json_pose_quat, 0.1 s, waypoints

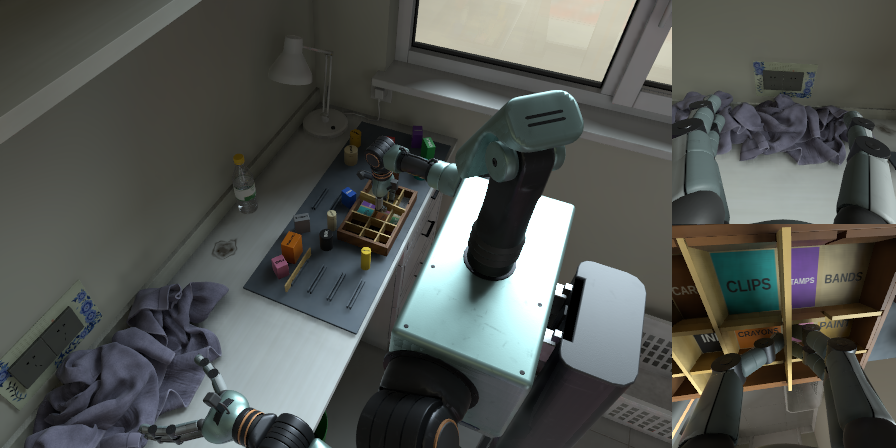R 404 -590 48, -7 -12 -99, 0 -99 12, 0, tips 0 -6 144, 12 9 147, -12 10 147. L 480 248 316, 98 0 -19, 0 -100 0, 126, tips 0 75 145, 12 -74 147, -12 -74 147. Base. Camera 42 474 1210, 30 -60 -74, -90 -44 -1
{"right": {"position": [0.404, -0.590, 0.048], "rotation": [0.058, 0.998, -0.004, -0.034], "gripper": 0.000, "thumb": [0.000, -0.006, 0.144], "index": [0.012, 0.009, 0.147], "middle": [-0.012, 0.010, 0.147]}, "left": {"position": [0.480, 0.248, 0.316], "rotation": [0.002, 0.772, 0.000, 0.636], "gripper": 0.126, "thumb": [0.000, 0.075, 0.145], "index": [0.012, -0.074, 0.147], "middle": [-0.012, -0.074, 0.147]}, "base": [0.000, 0.000, 0.000]}

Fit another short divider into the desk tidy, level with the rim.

{"right": {"position": [0.404, -0.590, 0.042], "rotation": [0.054, 0.998, -0.004, -0.033], "gripper": 0.006, "thumb": [0.000, -0.011, 0.144], "index": [0.012, 0.013, 0.147], "middle": [-0.012, 0.013, 0.147]}, "left": {"position": [0.481, 0.246, 0.316], "rotation": [0.001, 0.774, 0.000, 0.633]}}
